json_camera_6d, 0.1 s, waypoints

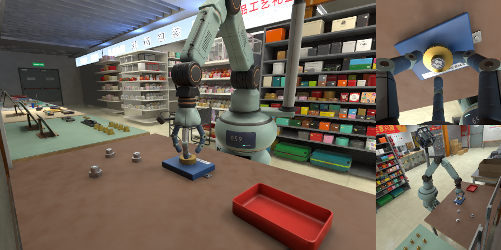R -1 87 648, 1 98 20, 13 -20 97, 57, tips 0 -38 146, 31 18 146, -31 18 146. Base. Camera 280, -1 -98 -20
{"arm": {"position": [-0.001, 0.087, 0.648], "rotation": [-0.992, -0.014, 0.128, 0.128, -0.204, 0.971], "gripper": 0.057, "thumb": [0.000, -0.038, 0.146], "index": [0.031, 0.018, 0.146], "middle": [-0.031, 0.018, 0.146]}, "base": [0.000, 0.000, 0.000]}

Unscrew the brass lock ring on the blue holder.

{"arm": {"position": [0.000, 0.107, 0.652], "rotation": [-0.992, -0.015, 0.128, 0.128, -0.202, 0.971], "gripper": 0.066, "thumb": [0.000, -0.041, 0.146], "index": [0.036, 0.020, 0.146], "middle": [-0.036, 0.020, 0.146]}, "base": [-0.001, 0.000, 0.000]}
